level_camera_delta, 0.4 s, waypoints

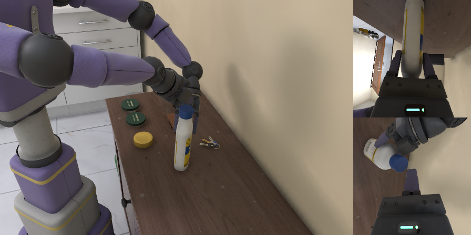R 41 417 643, 51 71 49, 51 -71 49, 0. L 40 545 674, -11 76 -64, 98 -1 -17, 45. Camera 1468, 2 60 80, 100 -3 0

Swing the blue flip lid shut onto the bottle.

R485469488500500500540 L499500500500500500523
